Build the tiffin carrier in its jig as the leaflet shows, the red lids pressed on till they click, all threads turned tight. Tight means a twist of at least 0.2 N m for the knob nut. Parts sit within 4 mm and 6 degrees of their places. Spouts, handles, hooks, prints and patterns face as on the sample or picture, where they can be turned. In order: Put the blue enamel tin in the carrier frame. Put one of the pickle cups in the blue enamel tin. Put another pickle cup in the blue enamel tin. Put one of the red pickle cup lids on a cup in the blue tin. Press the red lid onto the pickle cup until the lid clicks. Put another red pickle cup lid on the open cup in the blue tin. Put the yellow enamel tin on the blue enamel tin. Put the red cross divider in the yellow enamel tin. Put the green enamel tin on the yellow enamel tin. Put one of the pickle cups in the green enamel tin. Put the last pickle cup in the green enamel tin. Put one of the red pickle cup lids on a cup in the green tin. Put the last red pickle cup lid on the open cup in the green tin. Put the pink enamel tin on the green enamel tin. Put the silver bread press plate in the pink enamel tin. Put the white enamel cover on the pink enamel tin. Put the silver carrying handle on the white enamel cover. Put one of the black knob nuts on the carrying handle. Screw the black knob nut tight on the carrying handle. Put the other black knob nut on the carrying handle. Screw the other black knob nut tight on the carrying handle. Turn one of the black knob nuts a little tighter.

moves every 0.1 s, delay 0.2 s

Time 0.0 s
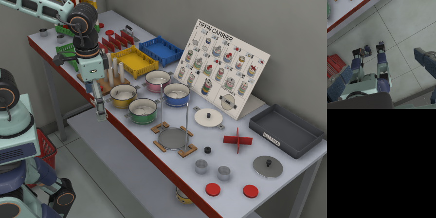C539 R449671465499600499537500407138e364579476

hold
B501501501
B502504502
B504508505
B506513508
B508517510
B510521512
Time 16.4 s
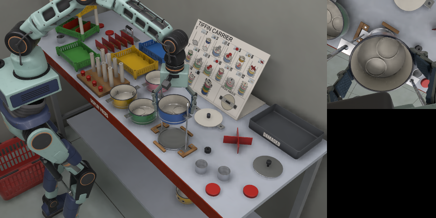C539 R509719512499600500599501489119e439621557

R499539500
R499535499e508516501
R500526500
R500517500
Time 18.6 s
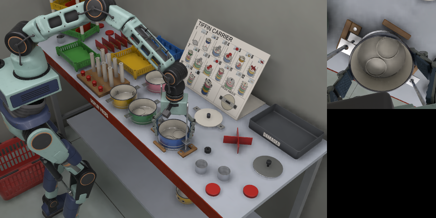C539 R508744512498600501599502489122e445632555

hold
hold
R500499500
R500493500500500499500
R500486500
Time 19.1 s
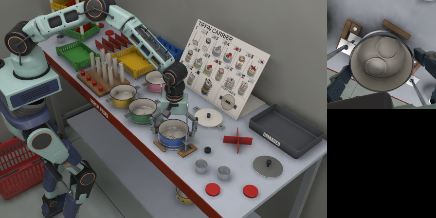C539 R508744512499600501599501489138e445632555

R499477501
R499472501
R500476500
R500484499
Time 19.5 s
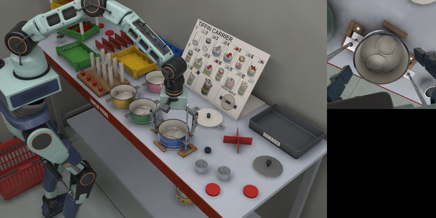C539 R508737512500600500599500489138e443628556

R500493500500500500500
R500498500
hold
hold
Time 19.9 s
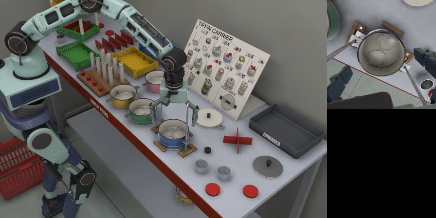C539 R508731512500600500599500489138e441624556

R500491500500500500460
R500480500500500500460
R500466500500500500460
R499457500500500500460
R500448500500500500460
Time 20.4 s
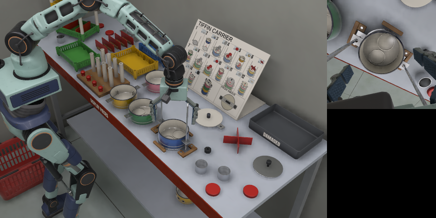C539 R508725512500600500599500489127e439621557

R500446501500500500460e490485504
R499446501500500500466e491487504
R497448505
R491454515
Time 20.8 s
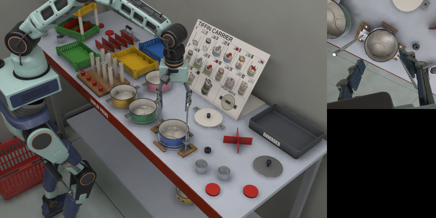C539 R508706512500600500599500489077e435615558

R485463528500501501500
R480478539500502501500
R477490545500502501500
R475498548500502500500
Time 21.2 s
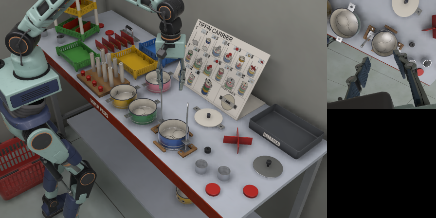C539 R505686519500600500599500488058e428606562

R475500548500503500500
R475501548
R474501547501502501500
R472503545501502501500
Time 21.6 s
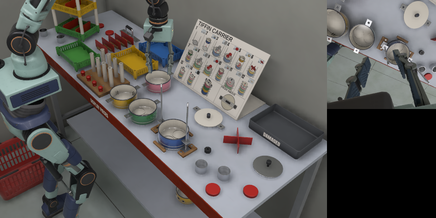C539 R495683539501600499599499484058e414594573

R470505544501502501500e471486512
R468508543501502501500
R466510542500502501500
R465511538500502501500
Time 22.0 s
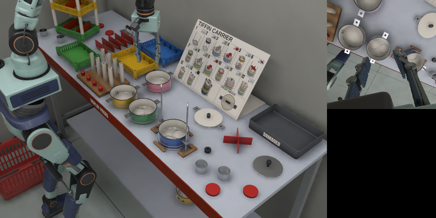C539 R483685559501600500598499482058e400587579

R464512538501502501500
R464512538501502501500
R464512538500502501500
R464512538500502501500
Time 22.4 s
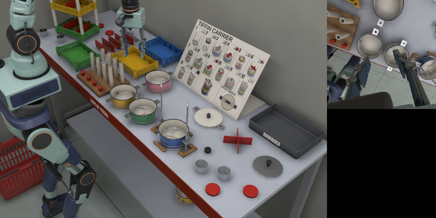C539 R468690577500600500598500478058e387582579

R464512539501502501500
R464512538501502500500
R464512538500502500500
R464512538500502501500
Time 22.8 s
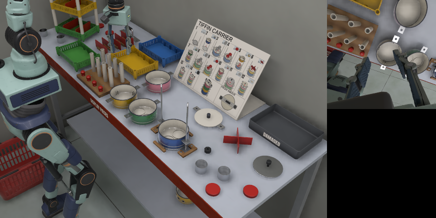C539 R452695594500600500597500475058e378580577

R464512538501502501500
R464512538501502501500
R464512538501502501500
R464513539500503501500
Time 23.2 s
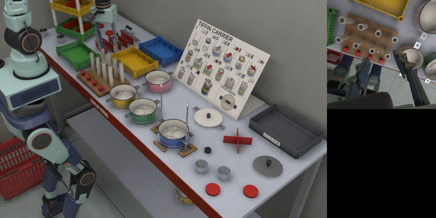C539 R437700611501600500596499473058e373579576

R464512539
R464512538501502501500
R464512538501502501500
R464512538501502501500
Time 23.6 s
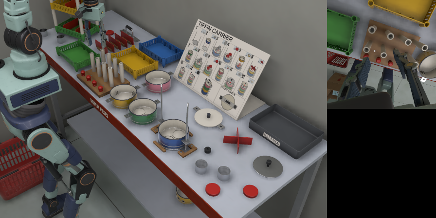C539 R419706629500600499595499469058e372580581

R464512539501502500500
R464512539501502500500
R464512538501502501500
R464512538501502501500e495508528
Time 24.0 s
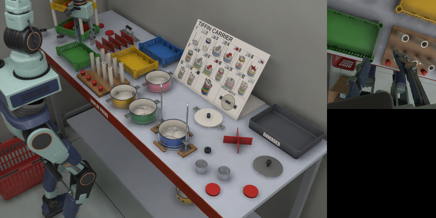C539 R405711644501600499594499466058e373581588

R464512539501502501500
R463512539501502500500
R464512538501502500500
R464512538501502501500
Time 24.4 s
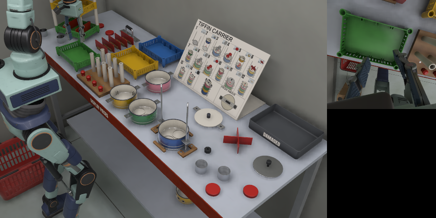C539 R390716661500600500593500463058e371585601

R465512539500502501500
R464512539500502500500
R464512538501502500500
R463512538501502501500
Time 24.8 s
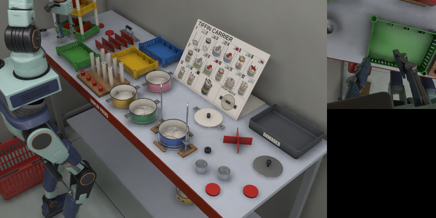C539 R374722678500600499592500460058e367591614

R465511538501502501500
R467511536501502500500
R471510531501502500500
R479507522
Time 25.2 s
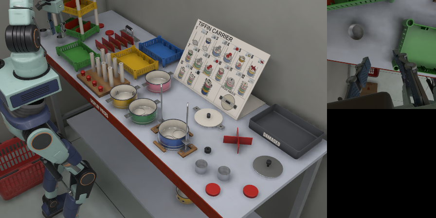C539 R359727695500600499591499457058e361600628

R487504514
R494501506
hold
hold
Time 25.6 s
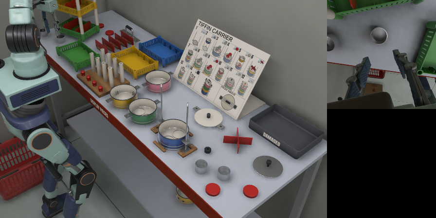C539 R349730705501600499590499456058e356607635

R501500500
hold
hold
R501494501
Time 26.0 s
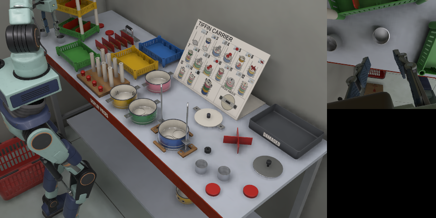C539 R349730705500600500590500456058e356607635

R503488503
R507490508
R511499512
R513511514
